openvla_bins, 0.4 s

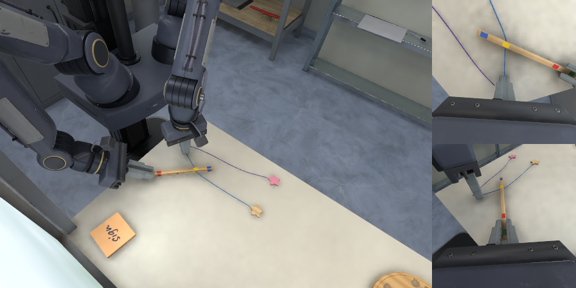R -182 77 724, 76 28 59, 15 81 -57, 9. L -90 17 779, -7 59 80, -89 32 -32, 0. Camera 660, 7 -59 -80

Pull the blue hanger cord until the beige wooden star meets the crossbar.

148 137 123 128 128 128 0 106 114 135 132 96 84 0
